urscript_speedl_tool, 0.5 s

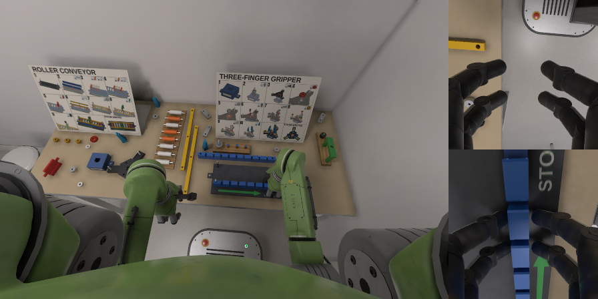R 187 779 239, -5 100 0, -8 0 -100, 21, tips 18 -20 147, 18 16 145, -18 16 146, -18 -20 147. L -165 644 134, 0 100 0, -2 0 -100, 33, tips 18 25 146, 18 -25 147, -18 -25 147, -18 25 147. Base. Camera 806, 0 88 47, 100 0 0

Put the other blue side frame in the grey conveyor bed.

speedl(in_tool([-0.007, -0.004, -0.048, 0.02, 0.00, 0.00]), a=5) # right
rq_move(212) # right
set_thumb([0.000, 0.000, 0.000]) # right
set_index([0.000, 0.000, 0.000]) # right
set_middle([0.000, 0.000, 0.000]) # right
set_ring([0.000, 0.000, -0.002]) # right
speedl(in_tool([0.000, 0.000, 0.000, 0.00, 0.00, 0.00]), a=5) # left
rq_move(188) # left
set_thumb([0.000, 0.000, 0.000]) # left
set_index([0.000, 0.000, 0.000]) # left
set_middle([0.000, 0.000, 0.000]) # left
set_ring([0.000, 0.000, 0.000]) # left
set_base([0.000, 0.000, 0.000])
